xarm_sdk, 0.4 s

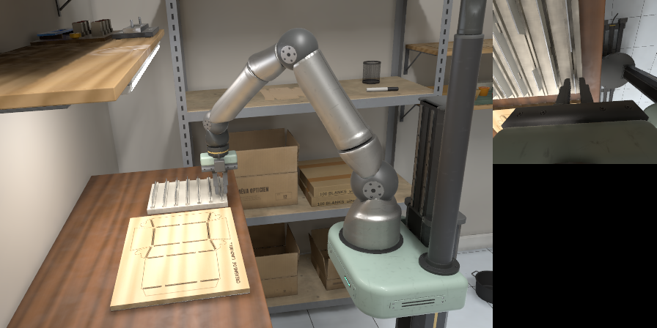R 418 -293 945, 0 0 -100, -100 0 0, 16. Base. Camera 456 963 1515, -9 -93 -36, -99 12 -5
arm.set_servo_cartesian([417.7, -293.1, 944.9, 180.0, 0.1, -90.0])
arm.set_gripper_position(126)
base.move(0.0, 0.0, 0.0)

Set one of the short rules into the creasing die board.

arm.set_servo_cartesian([417.4, -292.5, 945.3, 180.0, 0.0, -90.0])
arm.set_gripper_position(2)
